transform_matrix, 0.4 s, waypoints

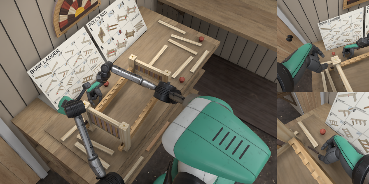R 622 -249 60, -36 46 -81, 93 27 -26, 9, tips 15 29 124, 16 64 125, 6 44 75, -10 40 66, -22 39 59. L 606 -78 290, -8 -35 -93, -99 15 2, 13, tips 15 -27 124, 15 -67 125, 7 -44 74, -10 -40 66, -21 -39 60. Base. Camera 111 422 1320, 21 -54 -82, -93 -36 0
right matrix: -0.102 0.926 -0.364 0.622 0.845 0.274 0.459 -0.249 0.525 -0.261 -0.810 0.060; gripper: 0.009; thumb: 0.015 0.029 0.124; index: 0.016 0.064 0.125; middle: 0.006 0.044 0.075; ring: -0.010 0.040 0.066; little: -0.022 0.039 0.059
left matrix: -0.132 -0.988 -0.075 0.606 -0.925 0.150 -0.349 -0.078 0.356 0.023 -0.934 0.290; gripper: 0.013; thumb: 0.015 -0.027 0.124; index: 0.015 -0.067 0.125; middle: 0.007 -0.044 0.074; ring: -0.010 -0.040 0.066; little: -0.021 -0.039 0.060
base: 0.000 0.000 0.000

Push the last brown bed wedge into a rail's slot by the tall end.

right matrix: -0.102 0.926 -0.364 0.620 0.845 0.274 0.460 -0.247 0.526 -0.260 -0.810 0.056; little: -0.021 0.039 0.058
left matrix: -0.132 -0.988 -0.075 0.607 -0.925 0.150 -0.349 -0.078 0.356 0.024 -0.934 0.290; middle: 0.006 -0.044 0.073
